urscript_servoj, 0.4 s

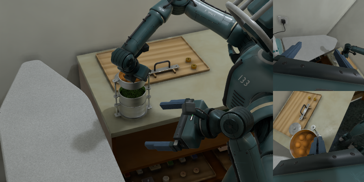R joints 114 24 -128 89 108 -104 -7, 441 -251 191, -30 -56 -77, -87 50 -2, 4. L joints 14 72 45 135 -85 82 39, 362 312 450, 84 -37 -40, -27 -92 28, 110. Torso joints 430. Base. Camera 333 1161 1199, 8 -79 -60, -100 -8 -2
servoj([1.9872, 0.4202, -2.2275, 1.5551, 1.8877, -1.8135, -0.1188]) # right
rq_move(246) # right
servoj([0.2512, 1.2486, 0.7790, 2.3632, -1.4835, 1.4327, 0.6768]) # left
rq_move(0) # left
set_torso([0.430])
set_base([0.000, 0.000, 0.0000])

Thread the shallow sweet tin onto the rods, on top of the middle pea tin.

servoj([1.9819, 0.4188, -2.2286, 1.5556, 1.8834, -1.8097, -0.1140]) # right
rq_move(255) # right
servoj([0.2511, 1.2475, 0.7798, 2.3635, -1.4835, 1.4335, 0.6764]) # left
set_base([0.000, 0.000, 0.0002])
